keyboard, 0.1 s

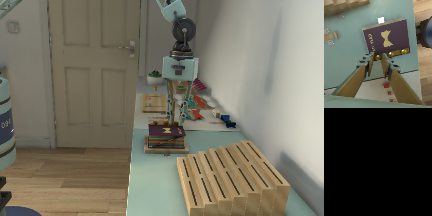R 79 365 1038, 0 100 0, -95 0 30, 25. Base. Camera 466, 2 30 95, 100 -6 0

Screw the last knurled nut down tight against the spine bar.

> q9
